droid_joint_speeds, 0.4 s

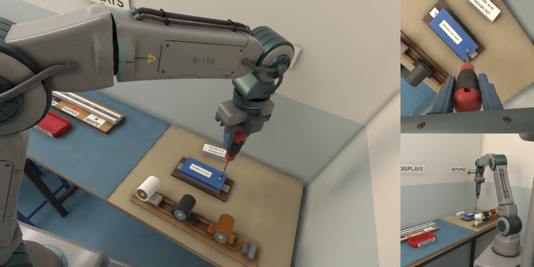R joints 31 21 -20 79 7 81 87, 427 -367 1046, 1 0 -100, 67 -74 1, 32. Torso joints 393. Camera 65 -336 1433, 67 10 -73, 27 -96 12

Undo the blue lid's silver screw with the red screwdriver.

[-0.02, 0.00, 0.00, 0.05, 0.00, -0.06, 0.01, 0.80, 0.000]
